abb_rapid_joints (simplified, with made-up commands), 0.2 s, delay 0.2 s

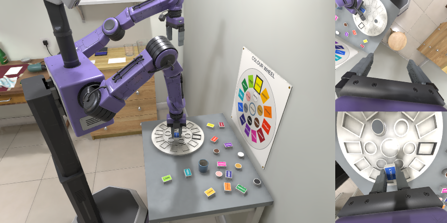R joints 133 16 11 119 120 29 -17, 418 -228 70, 0 -1 -100, 83 -56 0, 27. L joints 123 -12 61 20 8 -141 86, 587 22 468, 0 0 -100, 0 100 0, 94. Torso joints 839. Base. Camera -88 -954 864, 43 69 -59, 84 -55 -3
T_ROB_R: MoveAbsJ [133.3,15.8,11.1,118.6,120.4,28.6,-17.4], v10, fine, tool0;
T_ROB_R: g_MoveTo 27.1;
T_ROB_L: MoveAbsJ [123.1,-11.8,61.4,19.7,8.4,-141.2,85.7], v10, fine, tool0;
T_ROB_L: g_MoveTo 94.0;
Set_torso [838.7];
Set_base [0.0,0.0,0.0];

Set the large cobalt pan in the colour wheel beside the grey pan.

T_ROB_R: MoveAbsJ [123.3,6.7,26.0,102.4,121.5,39.9,-28.1], v400, fine, tool0;
T_ROB_R: g_MoveTo 23.9;
T_ROB_L: MoveAbsJ [123.1,-11.9,61.5,19.5,8.6,-141.4,85.7], v10, fine, tool0;
